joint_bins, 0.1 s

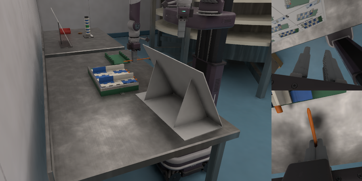R joints -12 40 55 82 -1 3 13, 356 -124 75, -1 0 -100, 0 -100 0, 5. L joints 19 14 4 148 2 15 130, 269 258 312, -1 -1 -100, -49 -87 1, 30. Torso joints 911. Base. Camera 857 1133 520, -34 -83 -44, -93 38 0

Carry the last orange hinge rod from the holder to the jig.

125 134 132 116 129 131 130 0 128 128 128 128 128 128 128 81 128 128 128 128
